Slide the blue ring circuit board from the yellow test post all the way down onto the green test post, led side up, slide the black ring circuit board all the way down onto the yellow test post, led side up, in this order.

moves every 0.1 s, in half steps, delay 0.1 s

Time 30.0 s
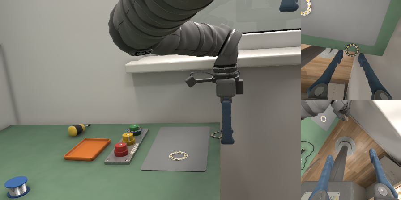C515 R581506413500600500579500561124e651464452 L547588451500600500521500598054e496505388

L500500500
L498500502
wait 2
L500500500
L500500500500500500495
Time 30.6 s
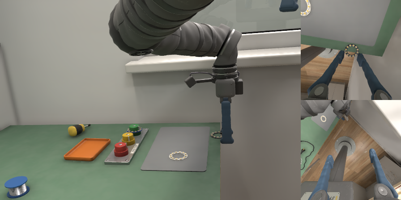C515 R581506413500600500579500561124e651464452 L547588452500600500522500598046e496505388

hold
L500500500500500500496
hold
L500500500500500500497
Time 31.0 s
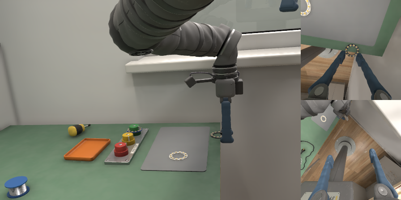C515 R581506413500600500579500561124e651464452 L547588452500600500522500598037e496505388

hold
hold
L500498500
L500494500
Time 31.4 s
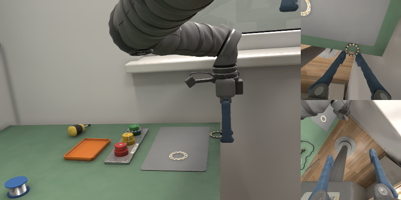C515 R581506413500600500579500561124e651464452 L547588452500600500522500598034e496505388

L500490500
L500488500
L498488500
L496488501
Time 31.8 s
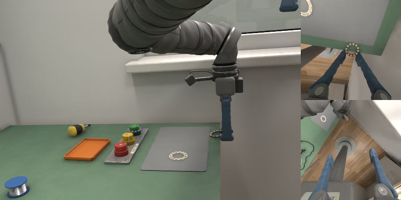C515 R581506413500600500579500561124e651464452 L547587452500600500522500598034e496504388

L494492501
L494494501500500500503
L494498501
L492500500
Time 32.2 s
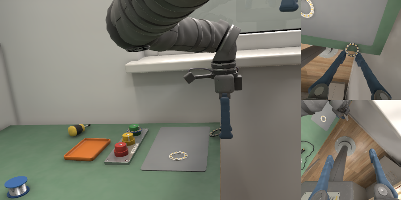C515 R581506413500600500579500561124e651464452 L547585452500600500522500598034e495503388

hold
L494502501
L494500501
L493500503
